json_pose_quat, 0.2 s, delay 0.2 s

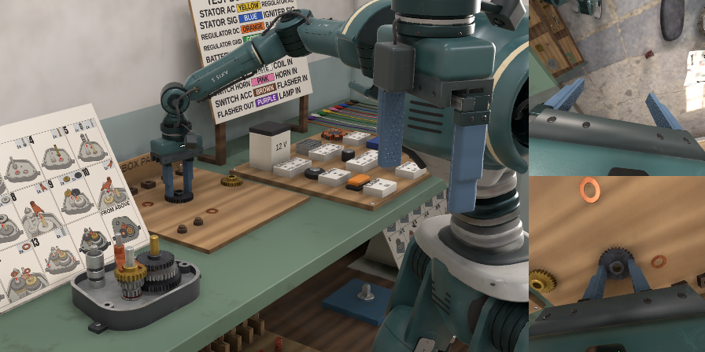R 348 -605 33, 0 1 -100, 93 37 0, 39. L 363 447 417, 0 0 -100, 0 100 0, 110. Base. Camera 696 994 635, -31 -89 -33, -95 33 0
{"right": {"position": [0.348, -0.605, 0.033], "rotation": [0.002, -0.563, -0.826, -0.002], "gripper": 0.039}, "left": {"position": [0.363, 0.447, 0.417], "rotation": [0.000, 0.000, 1.000, 0.000], "gripper": 0.110}, "base": [0.000, 0.000, 0.000]}

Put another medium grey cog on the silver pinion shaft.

{"right": {"position": [0.348, -0.605, 0.034], "gripper": 0.000}}
